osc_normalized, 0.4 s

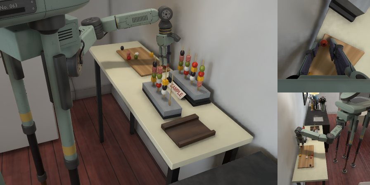R 802 -72 51, -1 -14 -99, -100 2 0, 35. Base. Camera -249 -710 598, 67 52 -53, 63 -78 4

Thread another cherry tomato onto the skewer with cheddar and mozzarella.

[-0.001, -0.007, -0.073, 0.000, 0.000, 0.000, 0.41, 0.000, 0.000, 0.000]
